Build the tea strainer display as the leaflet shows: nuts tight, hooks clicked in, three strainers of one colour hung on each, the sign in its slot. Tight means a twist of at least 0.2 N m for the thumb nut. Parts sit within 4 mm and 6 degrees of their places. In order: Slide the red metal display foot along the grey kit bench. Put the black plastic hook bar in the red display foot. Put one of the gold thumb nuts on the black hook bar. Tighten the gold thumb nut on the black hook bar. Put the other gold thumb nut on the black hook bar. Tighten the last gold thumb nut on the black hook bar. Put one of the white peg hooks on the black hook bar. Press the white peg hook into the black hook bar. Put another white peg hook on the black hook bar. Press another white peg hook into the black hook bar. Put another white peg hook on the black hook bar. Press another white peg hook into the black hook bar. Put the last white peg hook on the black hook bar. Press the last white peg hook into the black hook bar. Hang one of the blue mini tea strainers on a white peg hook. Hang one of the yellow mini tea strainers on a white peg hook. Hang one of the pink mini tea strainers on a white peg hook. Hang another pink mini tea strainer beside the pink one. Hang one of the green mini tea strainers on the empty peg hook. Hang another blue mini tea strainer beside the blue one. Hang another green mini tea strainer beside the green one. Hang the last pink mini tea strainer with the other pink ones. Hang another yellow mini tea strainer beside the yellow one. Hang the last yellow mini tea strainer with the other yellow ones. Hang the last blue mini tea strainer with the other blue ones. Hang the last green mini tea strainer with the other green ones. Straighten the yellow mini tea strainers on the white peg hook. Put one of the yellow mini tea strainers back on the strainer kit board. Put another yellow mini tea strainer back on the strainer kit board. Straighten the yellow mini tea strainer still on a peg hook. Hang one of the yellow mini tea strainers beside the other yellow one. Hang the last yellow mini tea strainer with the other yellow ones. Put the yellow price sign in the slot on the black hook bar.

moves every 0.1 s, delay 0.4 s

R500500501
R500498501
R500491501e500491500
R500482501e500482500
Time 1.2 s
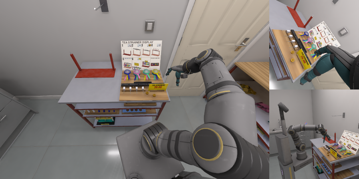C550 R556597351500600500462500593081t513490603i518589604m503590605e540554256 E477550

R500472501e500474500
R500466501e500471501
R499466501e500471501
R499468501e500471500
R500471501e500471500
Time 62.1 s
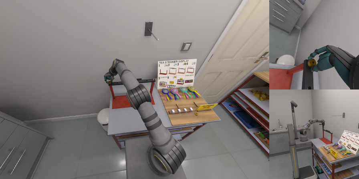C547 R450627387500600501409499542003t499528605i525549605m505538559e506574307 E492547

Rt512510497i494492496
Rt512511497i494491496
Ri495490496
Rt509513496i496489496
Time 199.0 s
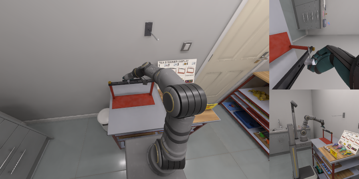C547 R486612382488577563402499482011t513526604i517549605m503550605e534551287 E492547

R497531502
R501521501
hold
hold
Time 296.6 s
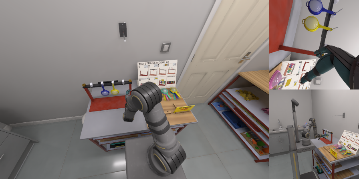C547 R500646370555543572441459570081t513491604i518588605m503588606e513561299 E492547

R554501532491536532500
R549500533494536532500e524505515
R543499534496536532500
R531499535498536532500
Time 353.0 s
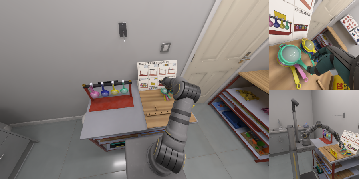C547 R586664392500600500593500537025t513521604i518558605m503558605e557574315 E492547

Rt500499500i500501500
R500502500
Rt500502500i500497500m500497500
Rt500504500i500495500m500495500
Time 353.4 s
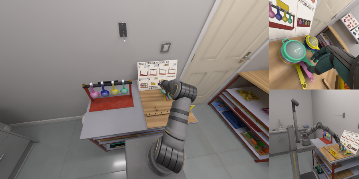C547 R586672392500600500593500537021t513523604i518555605m503557605e557577317 E492547

Rm500495500
Rt500504500i500495500m500494500
Rt500503500i500495500m500494500
Rt500499500i500499500m500494500
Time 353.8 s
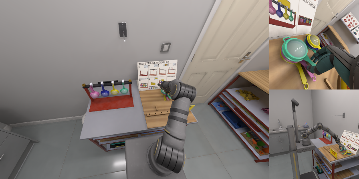C547 R586673392500600500593500537021t513523604i518556605m503556605e557578318 E492547

Rt500503499i500498499m500499499
Rt501509497i500496498m500499498
Rt501512497i499495498
hold
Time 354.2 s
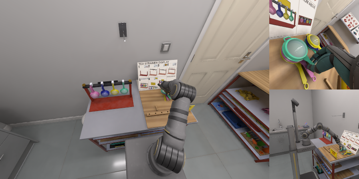C547 R586673392500600500593500537013t513526605i518551606m503550606e557578318 E492547

Ri499494498m500497499
Rt500509498
hold
hold
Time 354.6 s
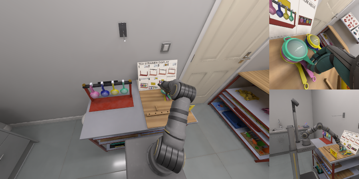C547 R586673392500600500593500537011t513526604i518550605m503550605e557578318 E492547

R501490500
R500480500
R498467499500499499500
R493460498499496497500
R479458496497488489500
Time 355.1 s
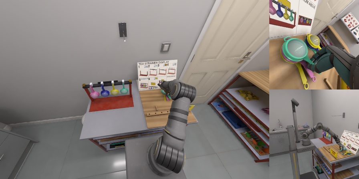C547 R586673392500600500593500537011t513527604i517550605m503550605e557578318 E492547

R463461493494479481500
R449469490493471474500
R443476488494467471500
R440483486495465470500
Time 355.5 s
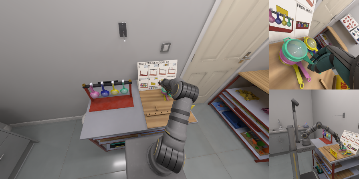C547 R585665392501600500593499538011t513527604i517550605m503550605e557574315 E492547

R440487484496464470500
R438489483497463470500
R439490482498462470500e477489488
R439491481500461471500
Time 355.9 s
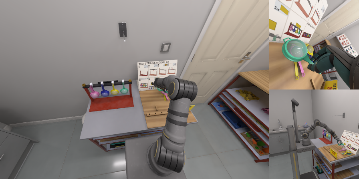C547 R573654389525597498577482561011t513527604i517550605m503550605e547565310 E492547

R439493480501461472500
R439493479502460472500
R439494478503460473500
R440494478504460473500
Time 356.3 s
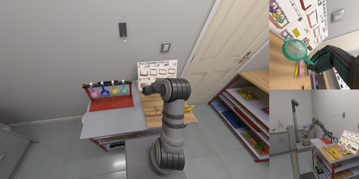C547 R555650384554584510538465585011t513527604i517550605m503550605e537560306 E492547

R441495477504460474500
R442495477505460474500
R443494478506459474500
R444492478508459475500
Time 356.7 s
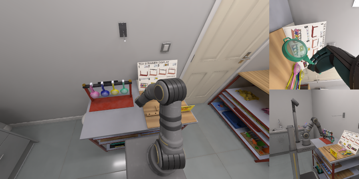C547 R536647379567564538487459590011t513527604i517550605m503550605e532558303 E492547

R445489479510459476500
R446485479512459478500
R448481480514459479500
R450478482515459480500
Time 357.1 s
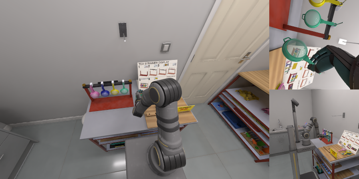C547 R517645373558543569440466572011t513527604i517550605m503550605e527558301 E492547

R453478485516460481500
R461482496515466484500
R470487508513473487500
R481494519508483491500
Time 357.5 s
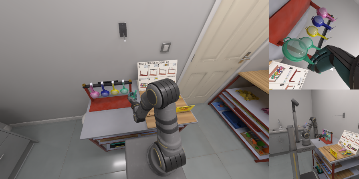C547 R499640367530521593408479534011t513527604i517550605m503550605e525557299 E492547

R489498523
R496501518
hold
hold
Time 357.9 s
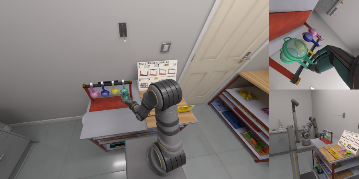C547 R483636363494503600400495494011t513527604i517550605m503550605e525558297 E492547

R501499502
hold
hold
hold
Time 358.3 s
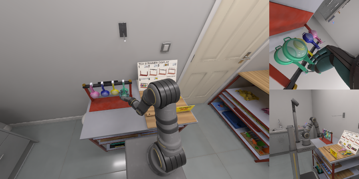C547 R480633369486500599401500486011t513527604i517550605m503550605e525557300 E492547

R500501506500501499500
R499501511500501497500
R498503517
R497503520
R497503522e501508512
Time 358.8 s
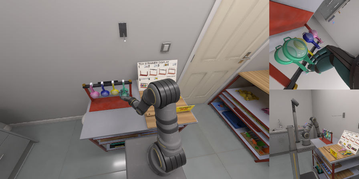C547 R481633370486500599401500486011t513527604i517550605m503550605e525557300 E492547

R498503522t499509497
R498503518501500500500
R499503513502500500500
R499503508
